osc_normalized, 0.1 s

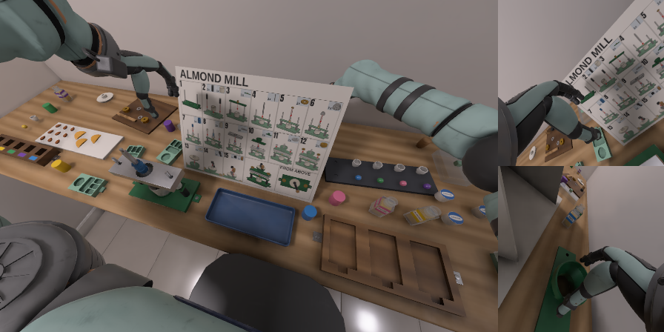R 654 -10 55, 0 1 -100, 41 91 1, 81, tips 12 -10 103, 19 87 105, 5 90 105. L 412 302 257, 0 0 -100, -100 -1 0, 60, tips 13 -3 104, 20 -76 105, 5 -76 105. Base. Head 17 46. Camera 172 25 469, 51 20 -84, 29 -96 -6

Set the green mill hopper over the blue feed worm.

[-0.001, 0.001, -0.022, 0.000, 0.000, 0.000, -0.93, 0.000, 0.000, 0.000, 0.000, 0.000, 0.000, 0.000, 0.000, 0.000, 0.000, 0.000, 0.000, 0.000, 0.000, 0.000, -0.49, 0.000, 0.000, 0.000, 0.000, 0.000, 0.000, 0.000, 0.000, 0.000, 0.000, 0.000, 0.000, 0.000, 0.000]
